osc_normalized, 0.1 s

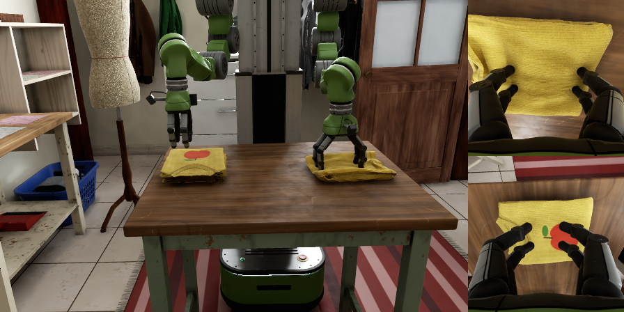R 433 -290 877, 0 0 -100, -100 0 0, 42, tips 18 -29 146, 18 29 147, -18 29 147, -18 -29 146. L 462 165 803, 0 3 -100, 10 -99 -3, 99, tips 18 57 147, 18 -58 147, -18 -58 147, -18 56 147. Base. Camera 1450 -105 1182, -94 -3 -33, -2 100 -3

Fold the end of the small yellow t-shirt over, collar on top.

[0.000, 0.000, 0.000, 0.000, 0.000, 0.000, 0.34, 0.000, 0.000, 0.000, 0.000, 0.000, 0.000, 0.000, 0.000, 0.000, 0.000, 0.000, 0.000, -0.010, -0.026, 0.001, -0.001, -0.001, 0.043, -0.57, 0.000, 0.000, 0.000, 0.000, 0.000, 0.000, 0.000, 0.005, -0.007, 0.000, 0.008, -0.001, 0.000, 0.000, 0.000]
